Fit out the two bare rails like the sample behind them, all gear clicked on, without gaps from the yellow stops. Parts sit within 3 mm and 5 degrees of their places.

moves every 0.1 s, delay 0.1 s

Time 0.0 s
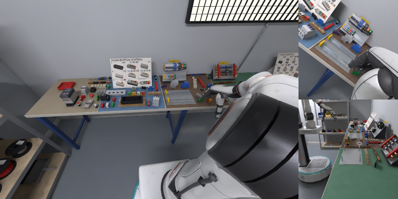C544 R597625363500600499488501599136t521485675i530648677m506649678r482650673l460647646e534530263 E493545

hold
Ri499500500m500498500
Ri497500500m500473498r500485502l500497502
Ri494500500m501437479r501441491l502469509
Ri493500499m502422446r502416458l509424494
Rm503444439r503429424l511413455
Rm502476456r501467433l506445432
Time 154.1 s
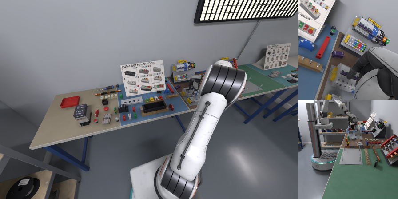C544 R593652431499600500499500600040t521524677i521609678m509562605r486557592l469556581e553547315 E481545

R477498511500517499500l501500502
R478499509500515499500r500500501
R480500508500515500500l501499502
R481499509501515500500
R481499509500514499500
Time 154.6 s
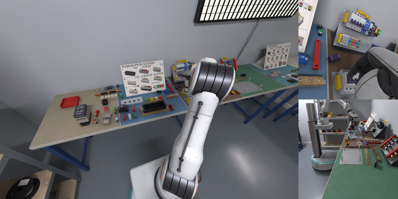C544 R581652437499600500530500595040t521524677i521609678m509562605r486557594l470556584e544544315 E481545

R479499509500515500500
R479500509500516500500
R480500509500516500500
R477499511500518500500
R471499514500523499500
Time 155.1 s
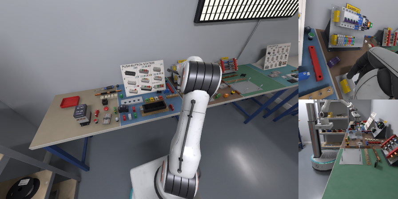C544 R570652443499600500557500582040t521524677i521609678m509562605r486557594l470555585e538545319 E481545

R465499517500527499500
R461499519500530499500
R461501518499530500500
R467509514499525500500
R476514510499518500500
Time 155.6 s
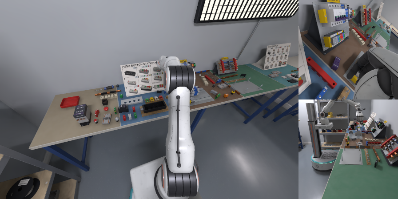C544 R551652452500600501590500543040t521524677i521609678m509562605r486557594l470555585e527555332 E481545

R487510504499509500500
R496503500
hold
R500500499500500501500
R500502500
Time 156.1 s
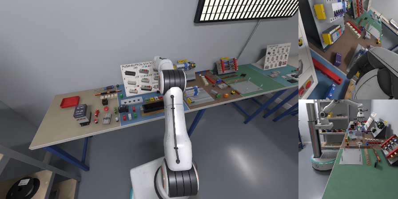C544 R547655454500600500595500531040t521524677i521609678m509562605r486557594l470555585e523563339 E481545

R499512505
R497522508
R497530507
R498531504
R499527501
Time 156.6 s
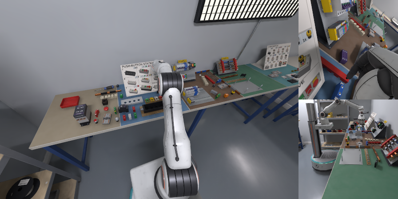C544 R546666458500600500595500531040t521524677i521609678m509562605r486557594l470555585e522568343 E481545

R500519499
R500509499
hold
hold
hold
hold
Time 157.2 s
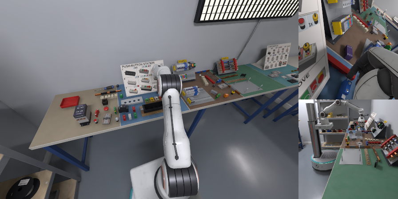C544 R545673458500600500595500531040t521524677i521609678m509562605r486557594l470555585e522572346 E481545

hold
R501499499
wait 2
Rt500501500
Rt500506500i500495500
hold
Rt500506500i500495500
Rt500505500i500495500
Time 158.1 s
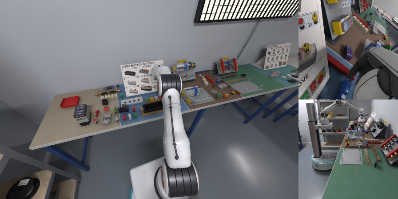C544 R546673458500600500595500531034t521528677i522605678m509562605r486557594l470555585e522572346 E481545

Rt500501500i500499500
Rt500504499i500495499m500500499r500501498l500500499
Rt501508498i501491498m500499495r500500496l501500496
Rt501511498i501489498r500500496
Rm500500495r500500496l501501496
Rm500500495r500500496l501501496
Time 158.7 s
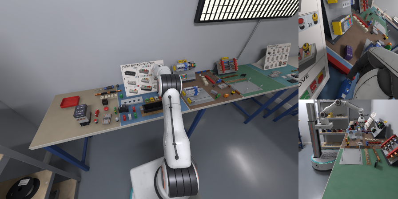C544 R546673458500600500595500531031t521530676i522603678m509562601r486557591l470555582e522572346 E481545

Rr500500496
Rm500500496r500501496l500501497
R500498499m500500496r500501496l500501497
R500487499
R500469499m500500496r499501496l500501497
